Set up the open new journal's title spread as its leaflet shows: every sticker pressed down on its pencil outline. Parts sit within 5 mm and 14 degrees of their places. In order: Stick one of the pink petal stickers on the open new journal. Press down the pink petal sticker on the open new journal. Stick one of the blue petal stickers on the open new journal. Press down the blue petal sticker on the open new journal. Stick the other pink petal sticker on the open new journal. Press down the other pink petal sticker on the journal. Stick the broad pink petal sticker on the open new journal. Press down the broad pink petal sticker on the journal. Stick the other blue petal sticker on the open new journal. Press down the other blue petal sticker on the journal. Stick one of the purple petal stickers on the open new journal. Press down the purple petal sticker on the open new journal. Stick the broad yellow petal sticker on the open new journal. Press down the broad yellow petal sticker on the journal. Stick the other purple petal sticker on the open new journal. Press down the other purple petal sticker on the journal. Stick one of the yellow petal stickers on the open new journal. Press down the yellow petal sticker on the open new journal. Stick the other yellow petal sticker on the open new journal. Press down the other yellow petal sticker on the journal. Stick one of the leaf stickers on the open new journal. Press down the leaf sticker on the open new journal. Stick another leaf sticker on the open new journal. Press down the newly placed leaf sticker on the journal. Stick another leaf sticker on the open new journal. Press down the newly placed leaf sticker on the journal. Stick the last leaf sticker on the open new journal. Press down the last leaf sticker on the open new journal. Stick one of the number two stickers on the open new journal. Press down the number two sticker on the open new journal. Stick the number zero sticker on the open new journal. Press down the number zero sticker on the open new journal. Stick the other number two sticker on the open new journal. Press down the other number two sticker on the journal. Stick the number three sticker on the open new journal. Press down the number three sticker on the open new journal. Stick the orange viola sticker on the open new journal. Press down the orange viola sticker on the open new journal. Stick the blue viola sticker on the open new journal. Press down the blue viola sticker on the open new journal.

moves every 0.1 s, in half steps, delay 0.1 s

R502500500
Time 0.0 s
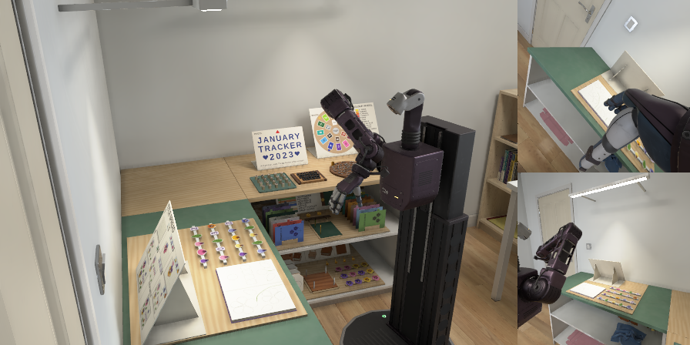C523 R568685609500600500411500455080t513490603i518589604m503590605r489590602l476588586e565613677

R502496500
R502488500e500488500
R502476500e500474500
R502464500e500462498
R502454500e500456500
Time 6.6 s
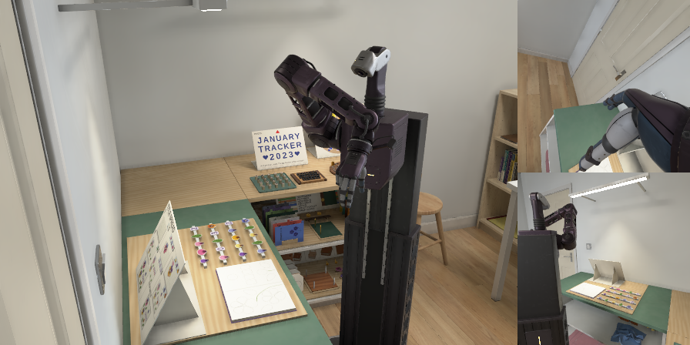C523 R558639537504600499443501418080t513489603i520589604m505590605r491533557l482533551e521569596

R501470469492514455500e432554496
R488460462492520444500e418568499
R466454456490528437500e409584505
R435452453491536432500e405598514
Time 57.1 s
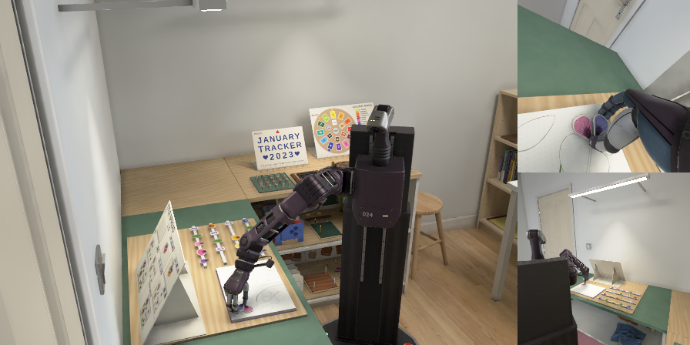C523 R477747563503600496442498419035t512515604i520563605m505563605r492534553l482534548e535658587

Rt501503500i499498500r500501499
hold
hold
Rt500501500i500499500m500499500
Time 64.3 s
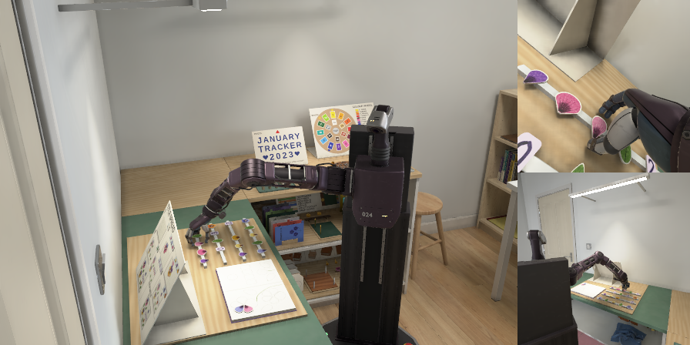C523 R432748664500600494404499472044t512511605i520568606m505568606r492534555l482533550e490663638

hold
hold
hold
Rt500505500i500495500m500494500
hold
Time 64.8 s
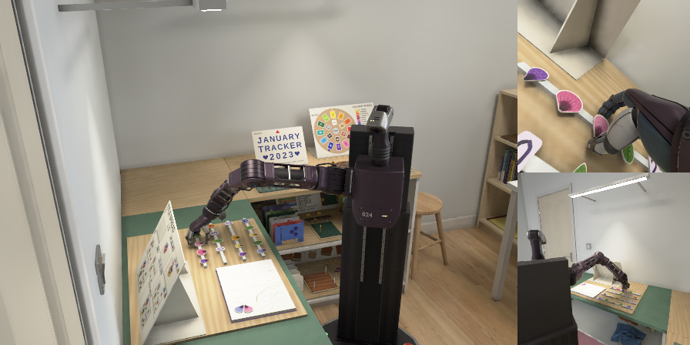C523 R432749664500600494404498472044t512511605i520567606m505568606r492534555l482533550e490664638

R500498500500498502500t500505500i500495500
Rt500502500i499498500
R502498500500500500500t500503499m500499499r500500499l500500499
Rr500501498l500500498
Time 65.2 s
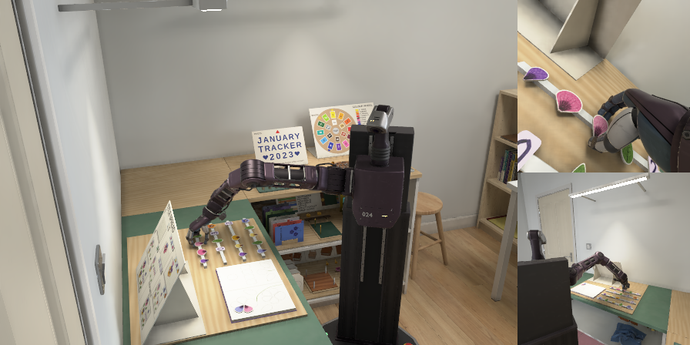C523 R432749664499600494404498472036t513514605i520562606m505563606r492534555l482533550e489664638

Rt500504499i500498499m500498499
hold
R502494498r500500499
R502490498l501501499
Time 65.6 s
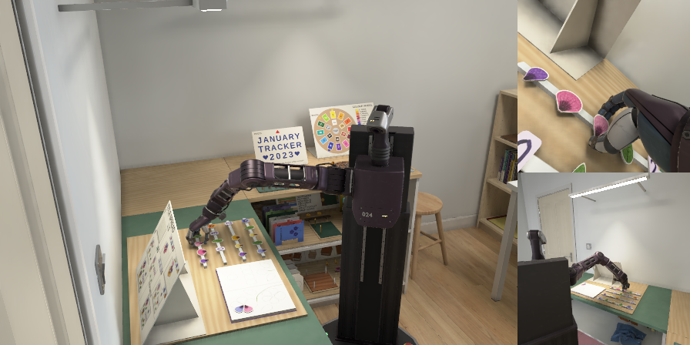C523 R432748664500600494404498472035t512515604i520562605m505563605r492534553l482533548e489664638

R502482500
R502480502
R502486500
hold
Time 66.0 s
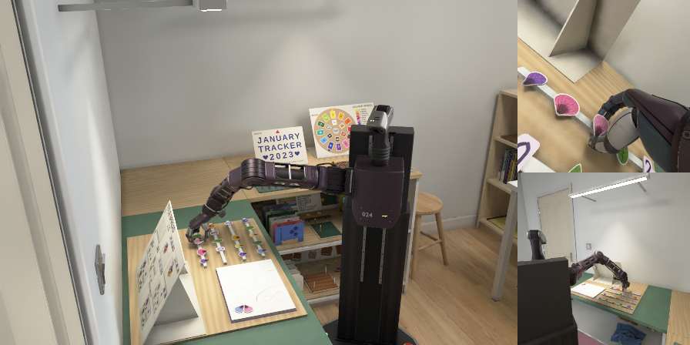C523 R432745664500600494404498472035t512515604i520562605m505562605r492534553l483534547e490662637

R502498500
hold
hold
R519492494
R540484485500504500500e512476479
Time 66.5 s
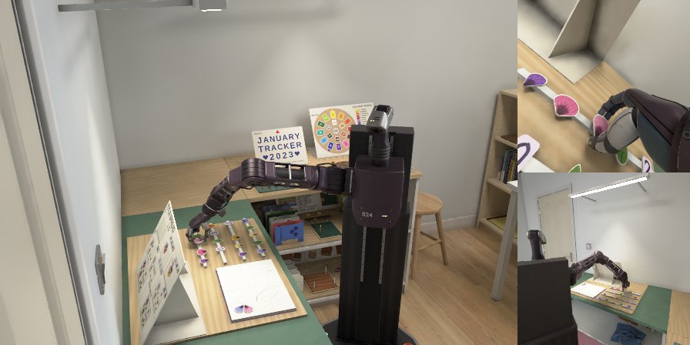C523 R432745664500600494404498472035t512515604i520562605m505562605r492534553l483534547e490662637

R565480471500508500500e524460460
R585480459502512500500
R602484443502520498500
R610488431500530498500
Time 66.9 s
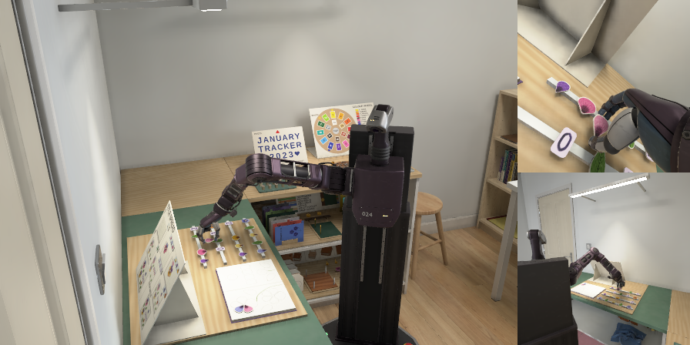C523 R446741657499600495402498478035t512515604i520562605m505562605r492534553l483534547e495655629

R607492419499540496500
R598496413499548496500e595472400
R582498406499554496500e607474407
R569500403499560496500e613476418
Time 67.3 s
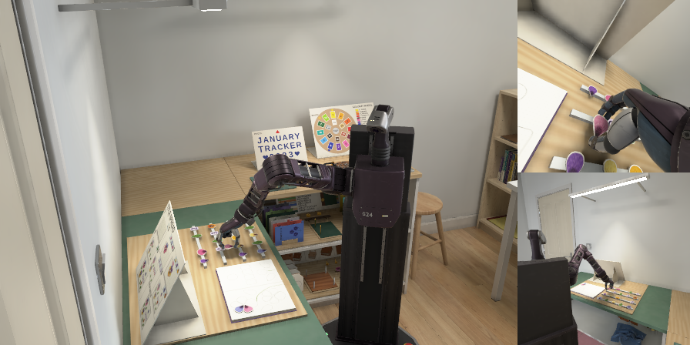C523 R466740641499600494400499508035t512515604i520562605m505562605r492534553l483534547e511649609

R554500398499562496500e609478435
R541500397500564498500e597482454
R528500394500564498500
R523500391499564496500
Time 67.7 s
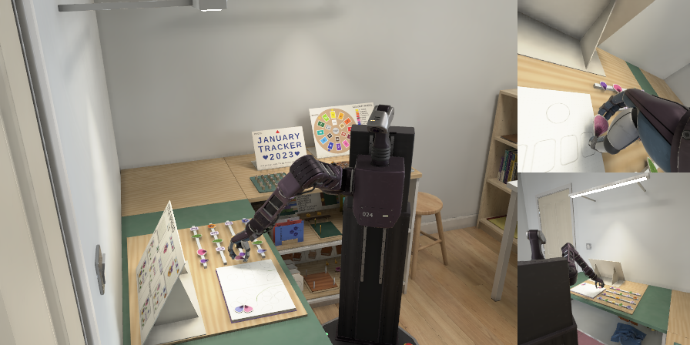C523 R475740620497600495413500550035t512515604i520562605m505562605r492534553l483534547e532645594

R517500388499562496500
R512500385498560498500
R507504382498556498500
R506508384497550497500
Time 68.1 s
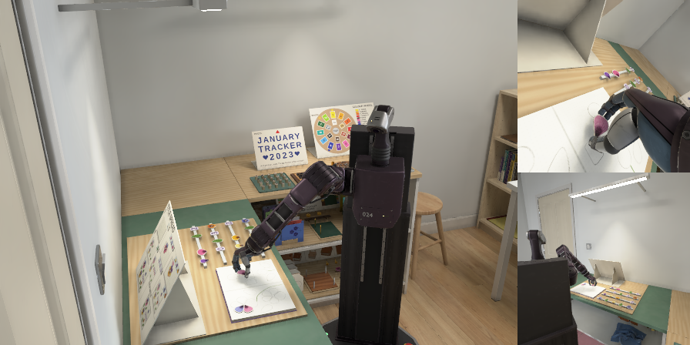C523 R477740597496600495442502582035t512515604i520562605m505562605r492534553l483534547e542648589

R505514401499538496500
R505518419500526498500
R502518444498516500500
R502516463498508500500
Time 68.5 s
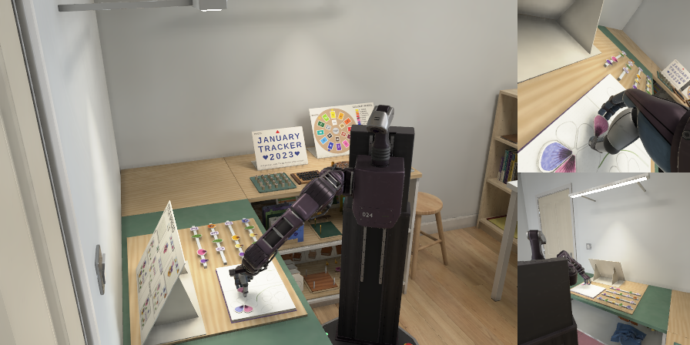C523 R478743577496600495464503593035t512515604i520562605m505562605r492534553l483534547e540660585

R501514484
R501512496e503520495
R500508502
R502506502
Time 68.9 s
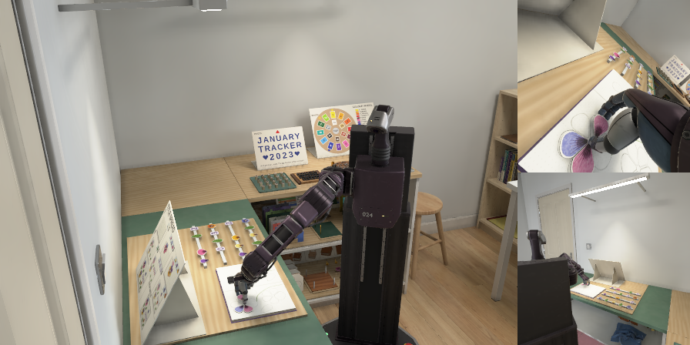C523 R478746574496600495466504594035t512515604i520562605m505562605r492534553l483534547e538666584

hold
hold
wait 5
R501500504
hold
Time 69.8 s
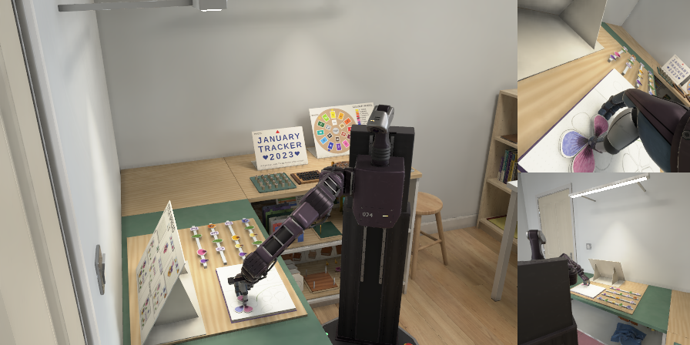C523 R478747574496600494466504594035t512515604i520562605m505562605r492534553l483534547e539667583

R503498503500502500500
R502498502
hold
Rt501504500i500499500
Rt501502500m500499500
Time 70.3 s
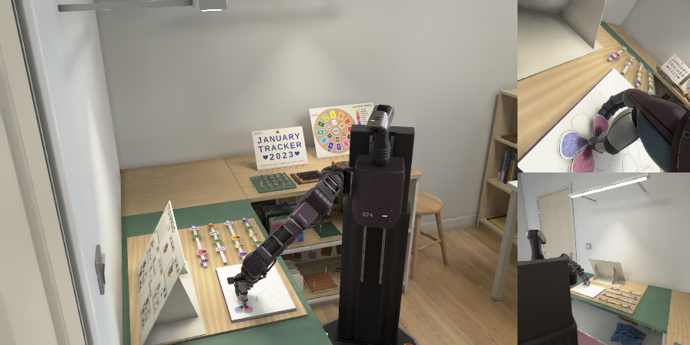C523 R478747574496600494467504594035t512514604i520562605m505562605r492534553l483534547e539667584

Rt500499500i500499500m500499500
Rt500498500i500502500m500502500
Rt500496500i500504500m500504500
hold
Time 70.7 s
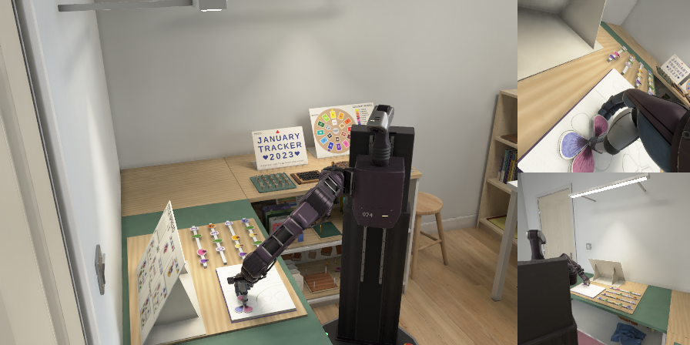C523 R478747574496600494467504594036t513513604i520562605m505563605r492534553l483534547e539667584

Ri500503500m500503500
Rt500499500m500502500
hold
R502496502
R502490502
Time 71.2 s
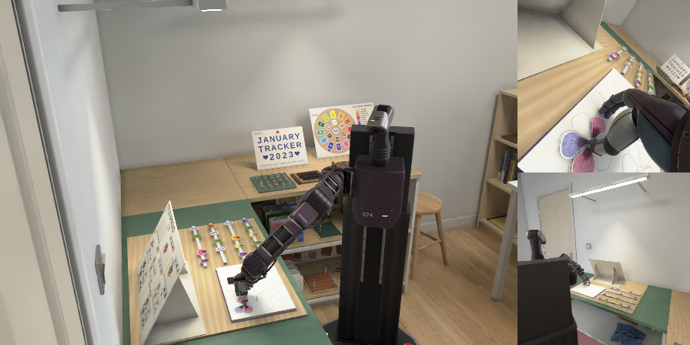C523 R478747574496600495467504594043t513510604i520566605m505567605r492534553l483534547e539667584

R505488493498500498500m500501500r500500501l500500501
R512490479493500497500i500501500r500500502
R515494474491500498500
R513496477491500498500l500500501
